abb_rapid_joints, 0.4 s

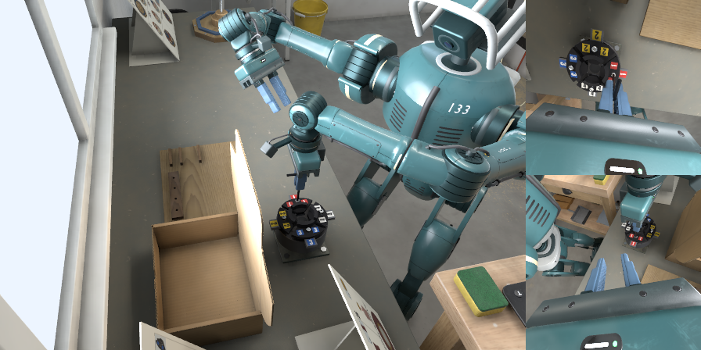R joints 121 85 -93 111 -38 89 -53, 338 -275 277, 0 71 -70, 100 0 0, 28. L joints 103 -11 -87 68 -79 95 -138, 420 -138 164, 1 0 -100, -61 -80 0, 5. Torso joints 317. Base. Camera 985 250 878, -52 -47 -71, -68 74 2
T_ROB_R: MoveAbsJ [120.8,85.1,-93.3,111.0,-38.2,88.9,-53.1], vmax, fine, tool0;
T_ROB_R: g_MoveTo 27.7;
T_ROB_L: MoveAbsJ [102.8,-10.6,-86.9,67.7,-78.8,95.2,-138.1], vmax, fine, tool0;
T_ROB_L: g_MoveTo 4.6;
Set_torso [317.2];
Set_base [0.0,0.0,0.0];

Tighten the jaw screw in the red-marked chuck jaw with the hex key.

T_ROB_R: MoveAbsJ [120.9,85.0,-93.2,110.9,-38.2,89.0,-53.0], vmax, fine, tool0;
T_ROB_L: MoveAbsJ [105.9,-11.2,-89.2,66.4,-75.1,94.5,-108.3], vmax, fine, tool0;
T_ROB_L: g_MoveTo 0.1;
